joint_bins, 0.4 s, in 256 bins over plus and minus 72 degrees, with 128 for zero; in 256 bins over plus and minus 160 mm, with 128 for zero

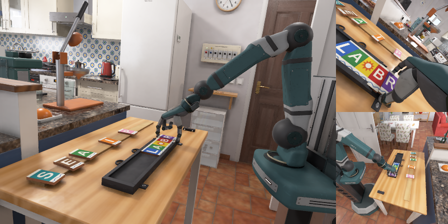R joints 10 2 131 10 9, 509 -57 23, 3 9 -100, 96 -30 0, 48, tips 15 5 124, 14 90 126, 6 45 63. Torso joints 480. Camera 512 762 308, 1 -98 -22, -99 -3 10

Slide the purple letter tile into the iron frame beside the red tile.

125 128 128 127 132 89 128 128 128 128 128 128 128 128 129 128
